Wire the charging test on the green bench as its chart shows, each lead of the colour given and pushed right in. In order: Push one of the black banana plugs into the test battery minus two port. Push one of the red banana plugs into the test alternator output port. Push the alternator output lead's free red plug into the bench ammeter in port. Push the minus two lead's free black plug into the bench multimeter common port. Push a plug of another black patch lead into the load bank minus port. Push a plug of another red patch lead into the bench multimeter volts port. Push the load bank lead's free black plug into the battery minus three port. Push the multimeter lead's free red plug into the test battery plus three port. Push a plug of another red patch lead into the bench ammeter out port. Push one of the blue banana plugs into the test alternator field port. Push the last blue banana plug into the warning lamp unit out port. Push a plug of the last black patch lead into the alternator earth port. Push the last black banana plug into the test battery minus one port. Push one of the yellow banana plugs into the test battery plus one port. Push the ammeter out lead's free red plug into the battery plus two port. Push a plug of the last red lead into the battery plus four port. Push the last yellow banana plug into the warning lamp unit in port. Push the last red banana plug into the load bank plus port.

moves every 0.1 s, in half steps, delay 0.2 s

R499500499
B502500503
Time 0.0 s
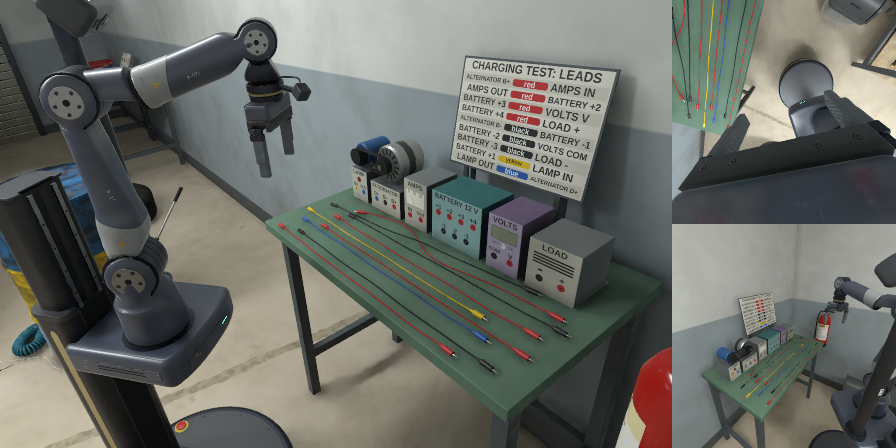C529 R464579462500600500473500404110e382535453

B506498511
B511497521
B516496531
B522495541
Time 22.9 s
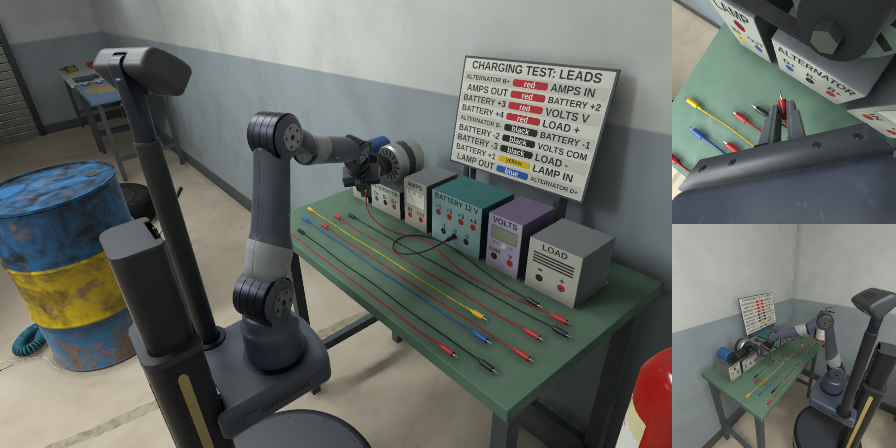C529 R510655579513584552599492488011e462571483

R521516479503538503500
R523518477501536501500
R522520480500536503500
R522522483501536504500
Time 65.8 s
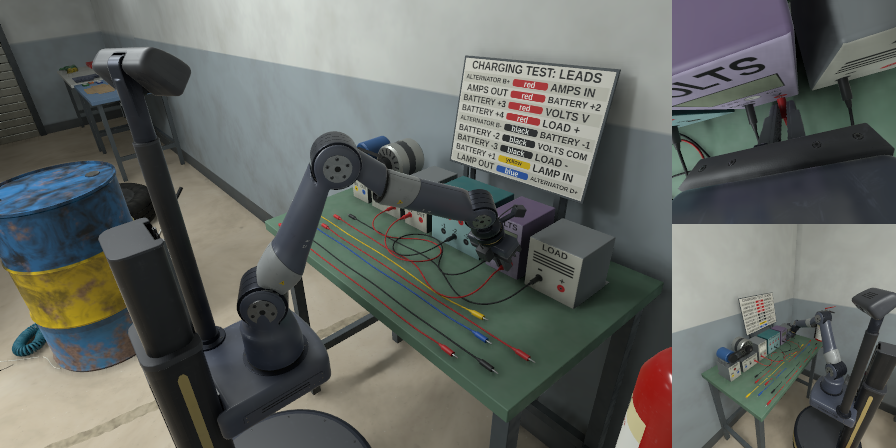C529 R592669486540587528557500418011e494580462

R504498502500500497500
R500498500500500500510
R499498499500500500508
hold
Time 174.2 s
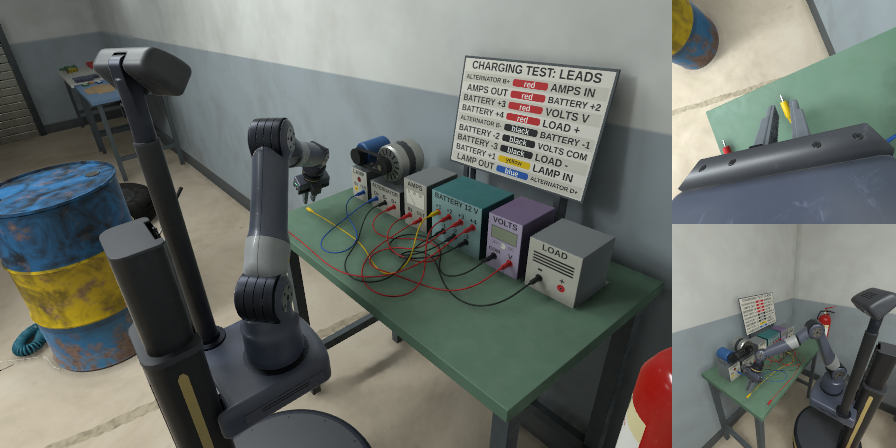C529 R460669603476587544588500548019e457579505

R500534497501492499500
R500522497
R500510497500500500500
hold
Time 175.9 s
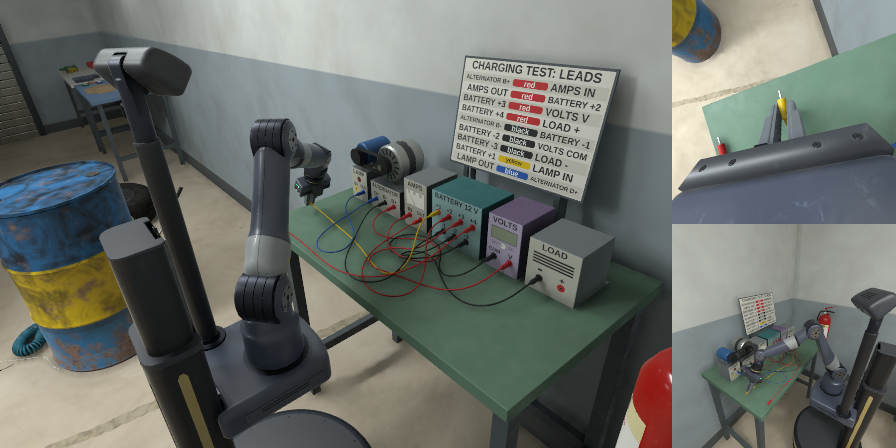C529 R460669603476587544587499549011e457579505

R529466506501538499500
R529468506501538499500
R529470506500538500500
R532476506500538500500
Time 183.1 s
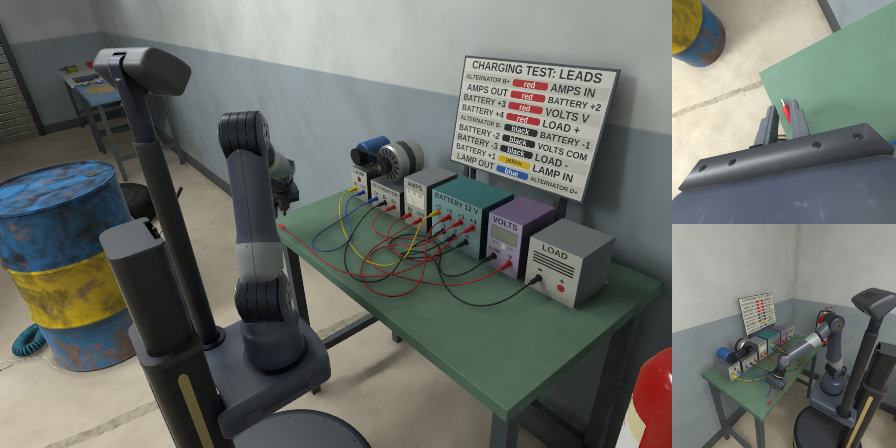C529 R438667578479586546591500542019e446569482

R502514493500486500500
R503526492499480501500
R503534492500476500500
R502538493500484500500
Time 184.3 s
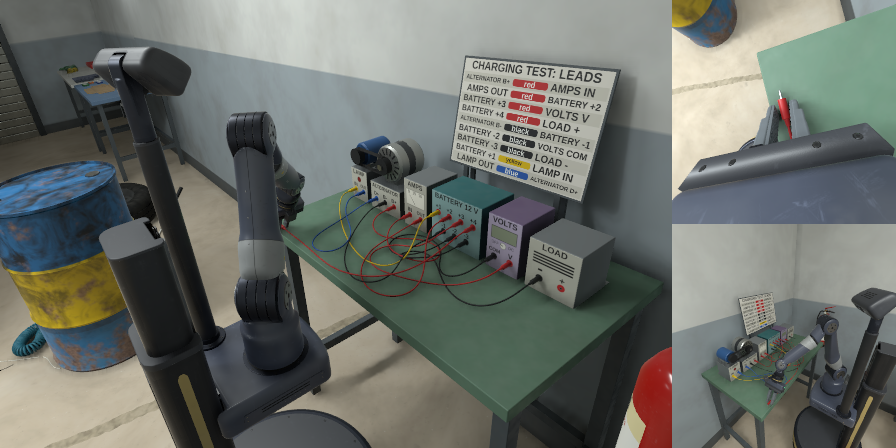C529 R438678576471586541582500558019e448571490

R503504500500502500500
R501494499
R501478499
R507452493500504500500
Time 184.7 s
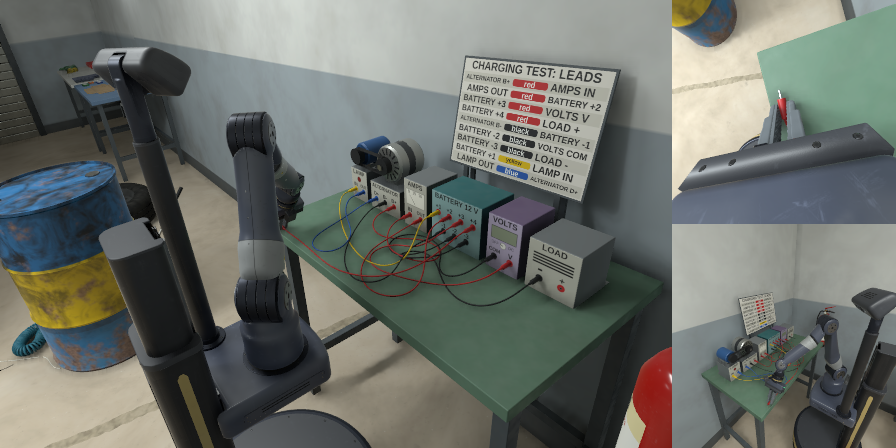C529 R438678576471587541582500557011e448571490

R518428484500512500500
R539424468500518500500
R559436452500520500500
R571448442500520500500
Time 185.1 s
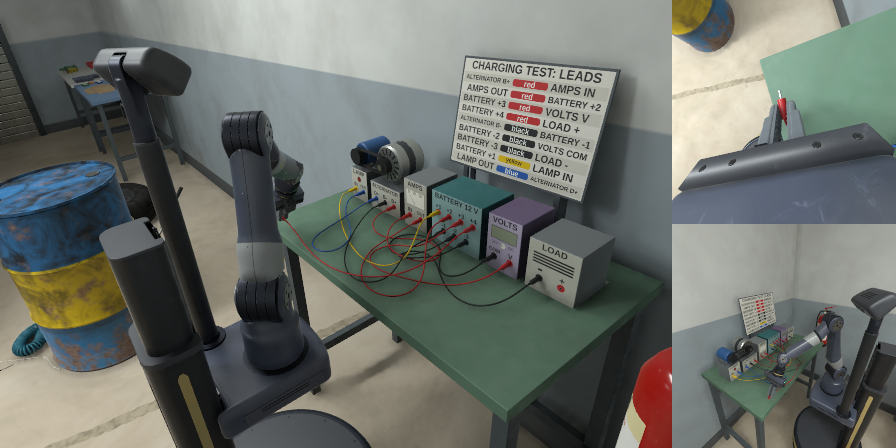C529 R441666574474587543585500552011e448569482

R574450439500520500500
R577452439499522499500
R577456439499522499500
R580460437499522499500
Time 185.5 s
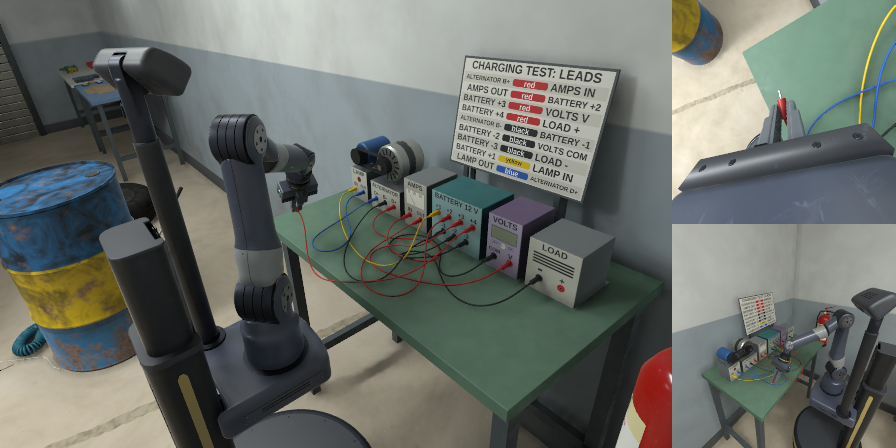C529 R454656563480586546591500540011e447565465

R582464432500522500500
R583472434500522500500
R583478434499522499500
R585484433497522500500
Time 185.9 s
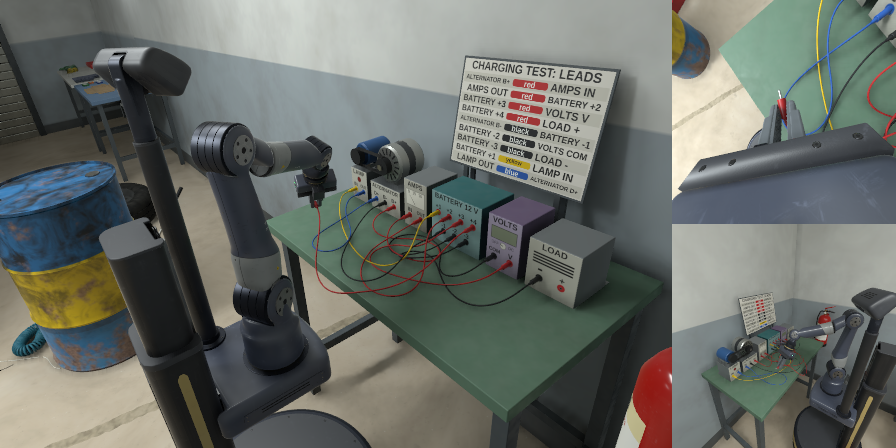C529 R473646548489586549597500523011e442565453

R586490431499522499500
R587494433499522499500
R587498433499522499500
R589500431499522499500
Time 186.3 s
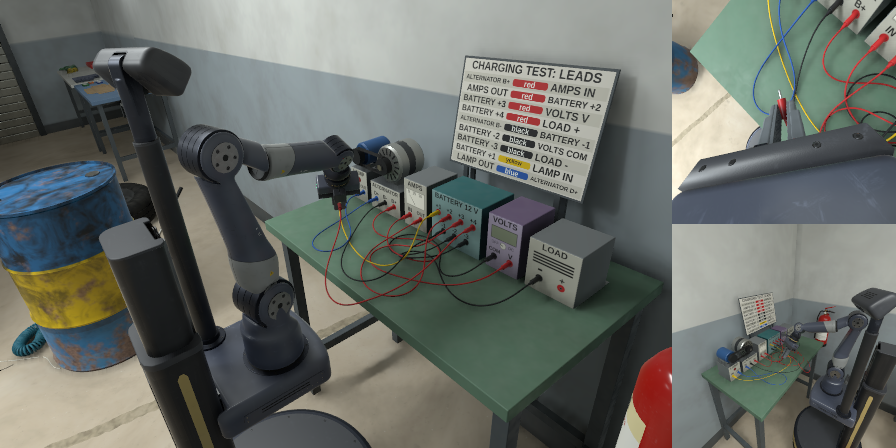C529 R489643535496587550600500508011e437565449

R588500430500522500500
R588502430500522500500
R589502431499522499500
R589500431499522499500
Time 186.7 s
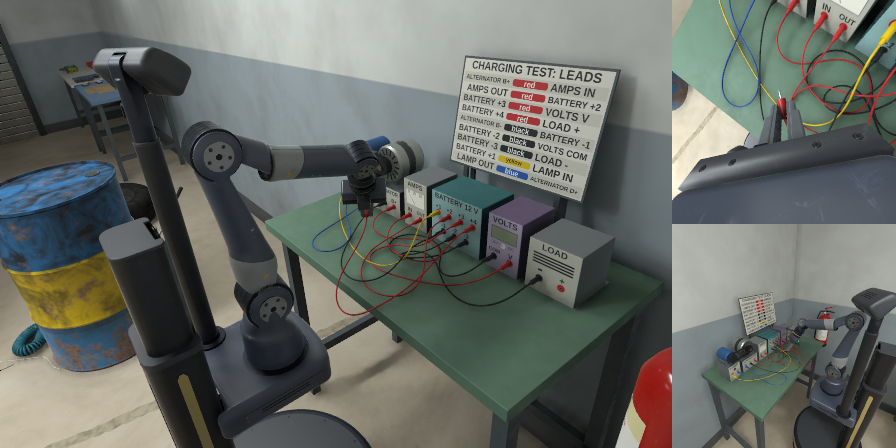C529 R508643521504587550600500492011e437565452

R588502430497522500500
R588502430499522499500
R589502431499522499500
R589500431500522500500
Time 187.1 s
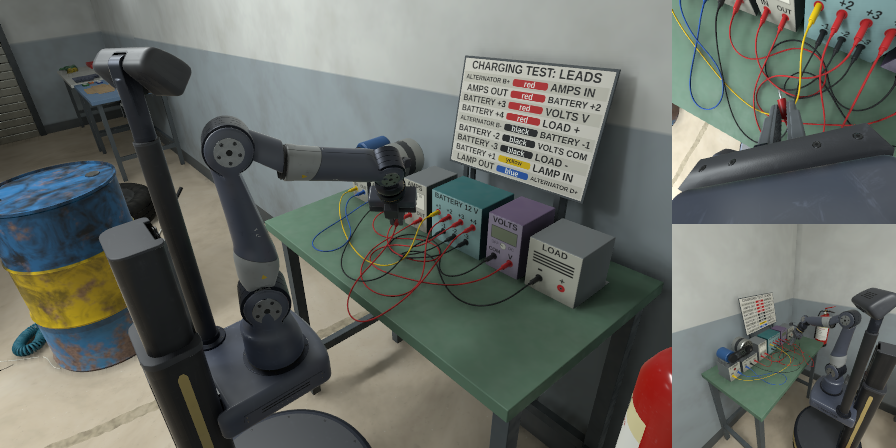C529 R526643506512587548597500476011e443565456

R587502433500522500500
R586506431499522499500
R587510433499522499500
R587514436500522500500
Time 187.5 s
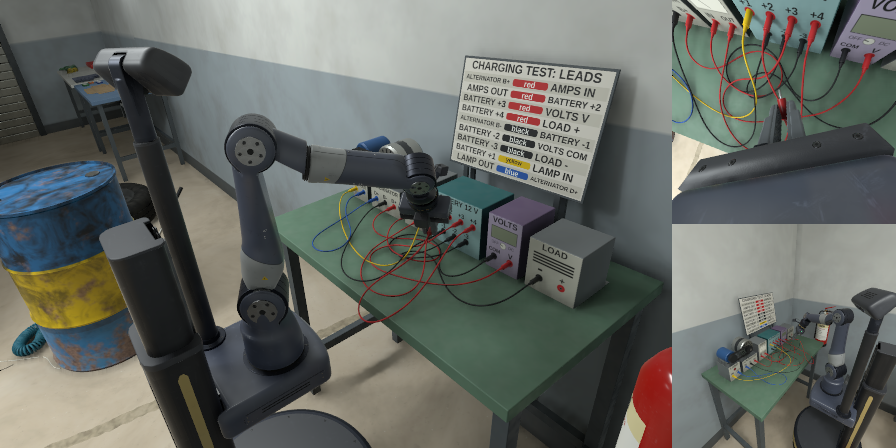C529 R548643490520587545591500459011e455565458

R587518436500522500500
R586524437499522499500
R584530438499522499500
R586534440499522499500
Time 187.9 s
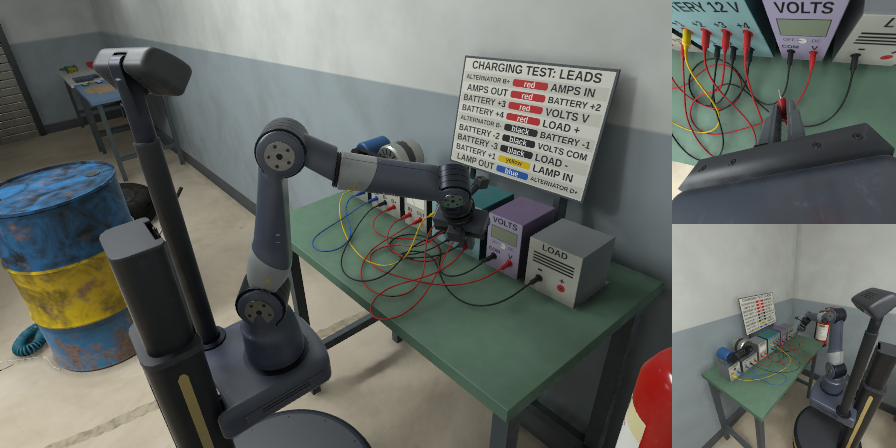C529 R567646476527587541583500445011e470568456

R584538441500522497500
R583540442500522497500
R581542444500522500500
R579546451499520499500
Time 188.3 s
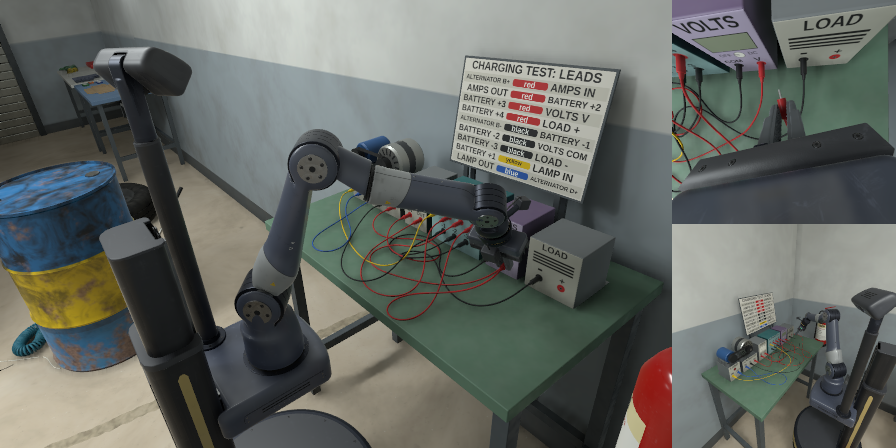C529 R583653464533587536574500433011e485574452

R576550462499520499500
R559548479499518499500
R537540499500514497500
R518526508500508497500
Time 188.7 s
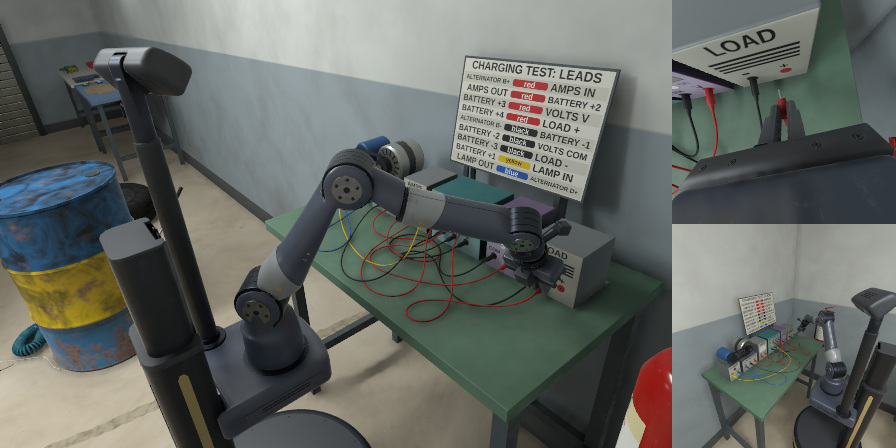C529 R603664453539587530562500421011e500584447

R505512506500504500500
hold
hold
hold
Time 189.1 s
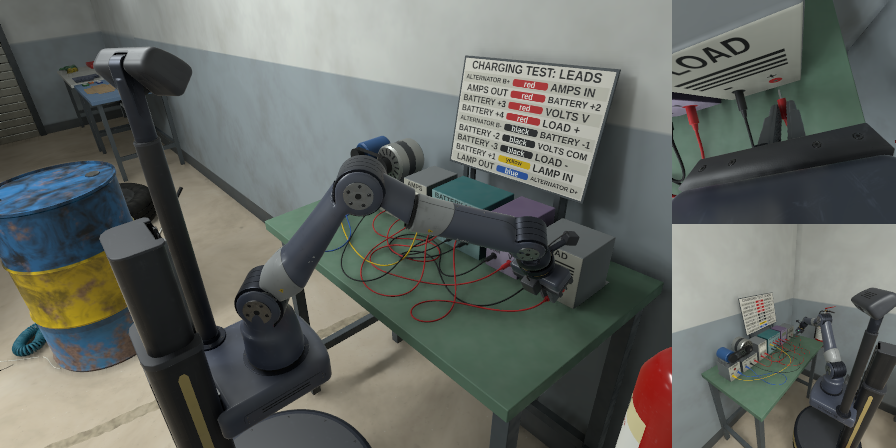C529 R606669454541587528557499418011e505588448

hold
R499498501
R497498503
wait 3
R505496503
R512496508
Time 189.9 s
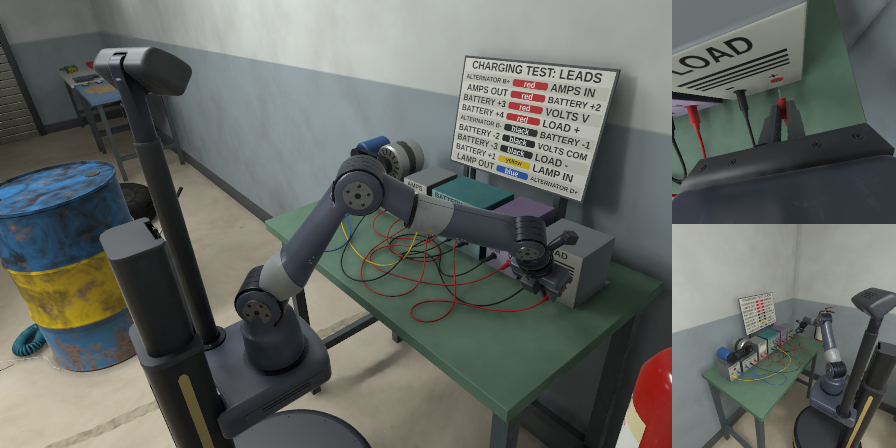C529 R606669454541587528557499418011e505588448

R515496511
R515496514
R515498514
R516496512
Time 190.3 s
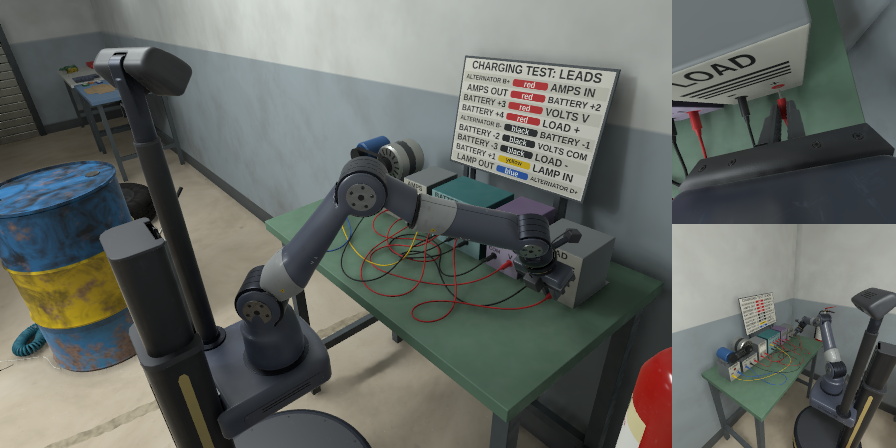C529 R608669455541587528557499418011e506589449

R518496514
R518496514
hold
hold
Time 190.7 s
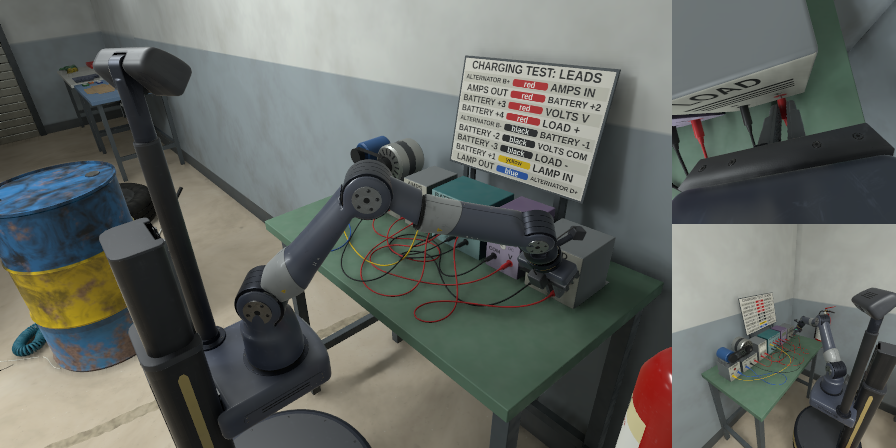C529 R611669457539588527557500418011e509592449

R504498504500500497500
R500498500500500500510
R499498501500500500508
R499498501
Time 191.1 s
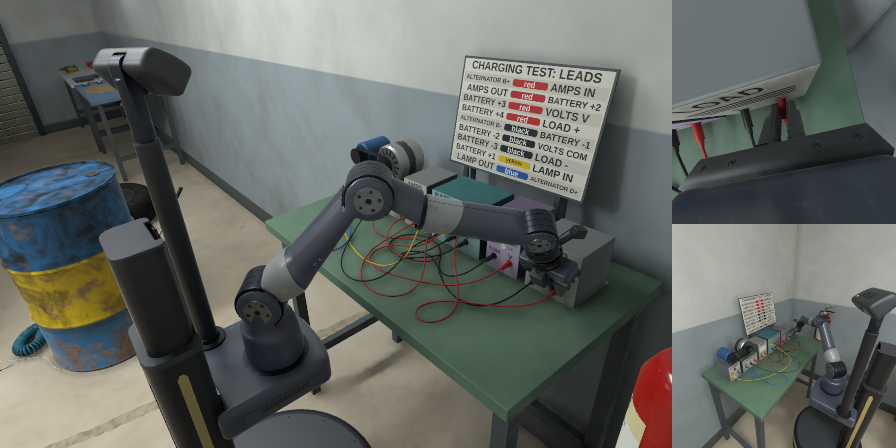C529 R612669458539588527557499418011e509592450

hold
hold
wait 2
R493486495
R484470491
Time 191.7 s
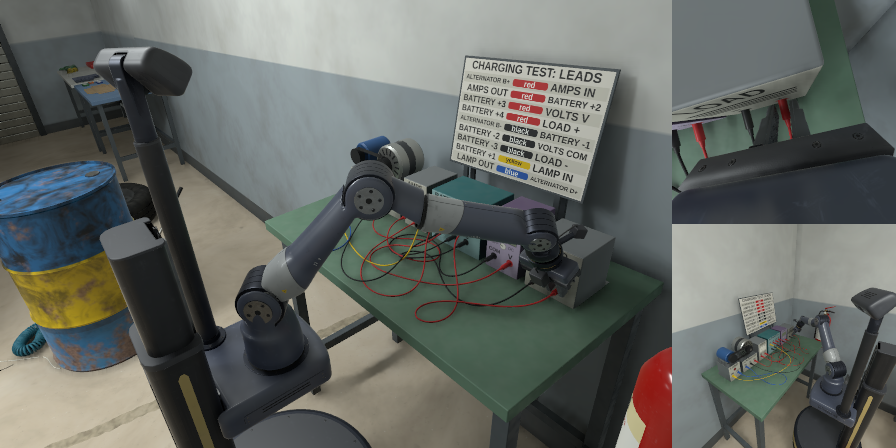C529 R612669458539588527557499418019e509592450

R470448484
R457434482500500500506
R436436488
R421450495
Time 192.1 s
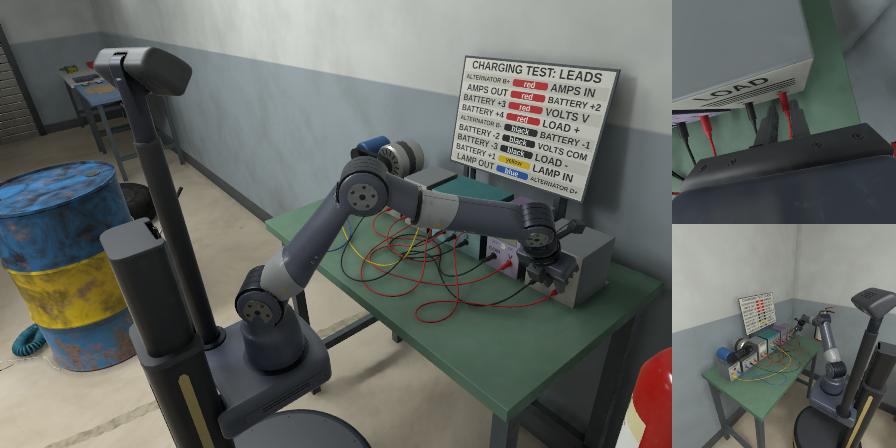C529 R610665456539588527557499418019e505588449

R412454498501500499500
R412454498
R412454498
R412456498
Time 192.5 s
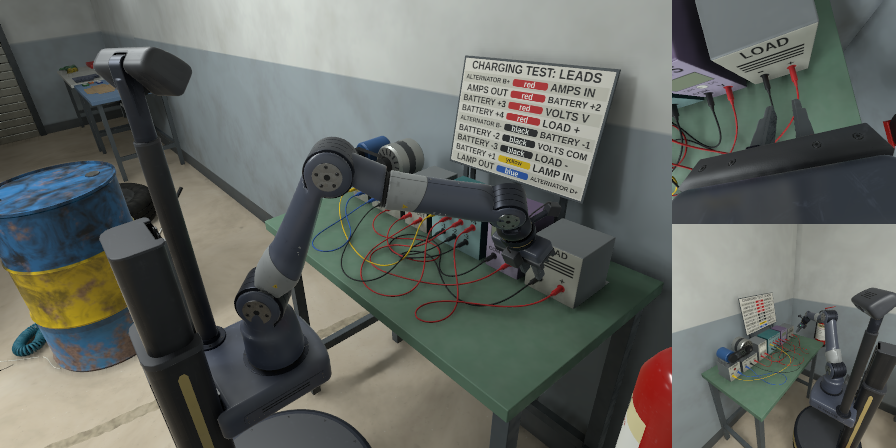C529 R593651454540587527557499418025e489577450

R411454499
R412454498
R417456497501500499500
R424460498
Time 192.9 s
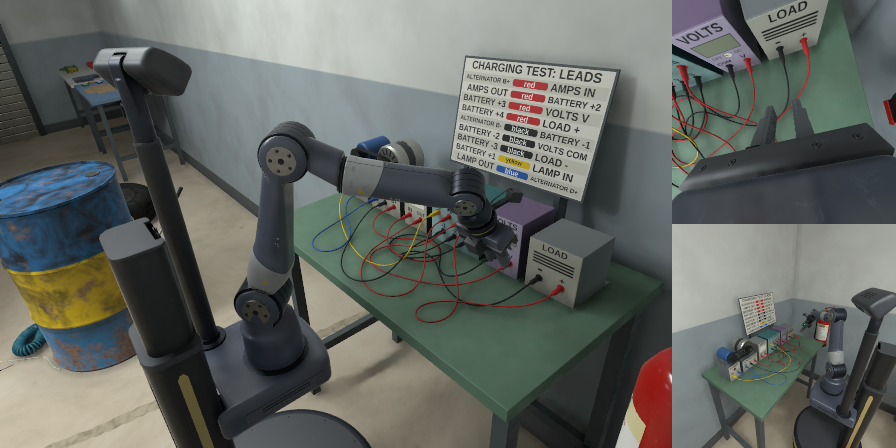C529 R576642454541587527557499418025e470569452

R441470499
R462480499
R483490499
hold
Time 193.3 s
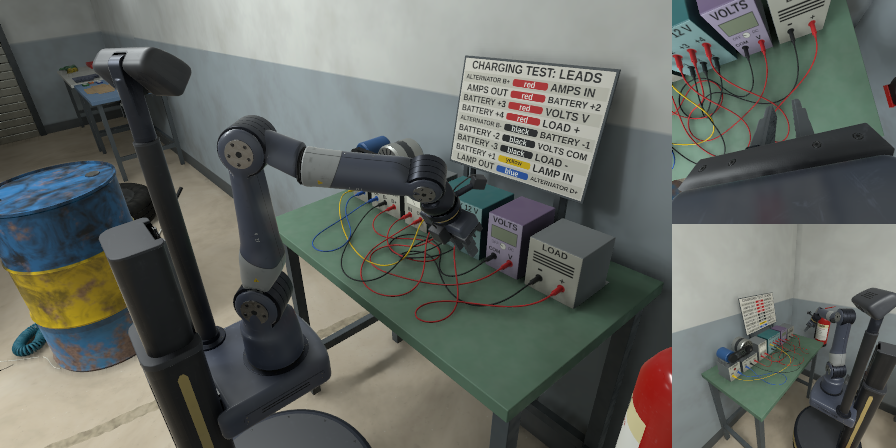C529 R557633453542587528557499418025e453565455

hold
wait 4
R501500499
hold
hold
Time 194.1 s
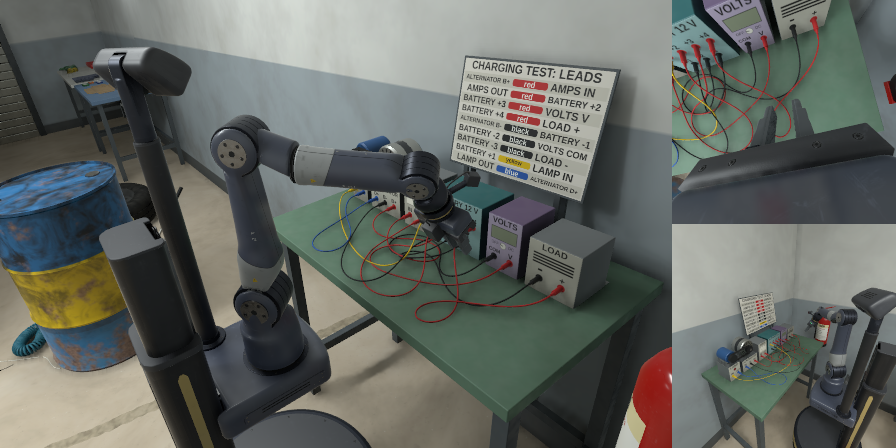C529 R555632453541587528557499418025e451565455

hold
hold
hold
hold
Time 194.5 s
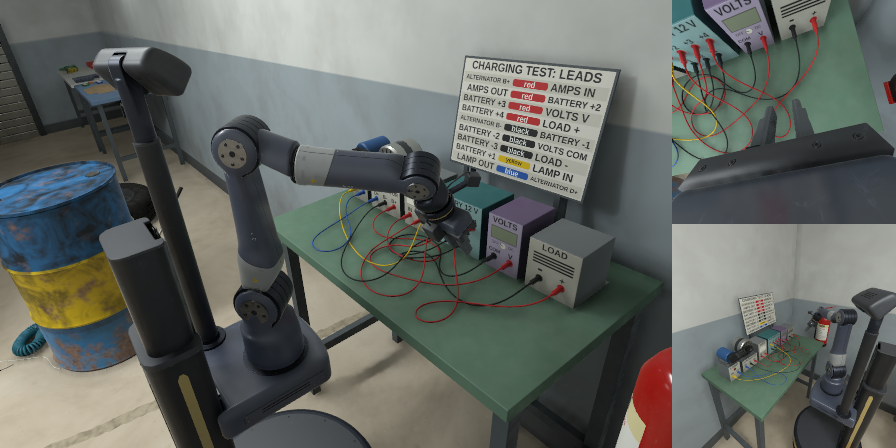C529 R555632453541587528557499418025e451565455

hold
hold
hold
hold
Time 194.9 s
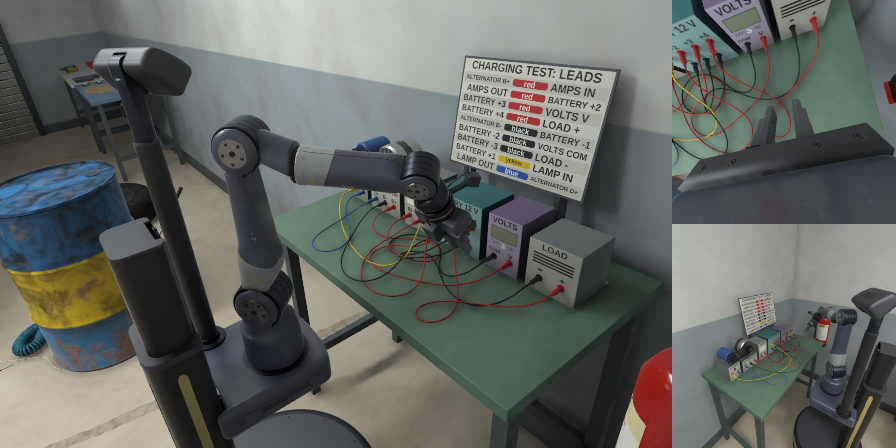C529 R555632453541587528557499418025e451565455

done
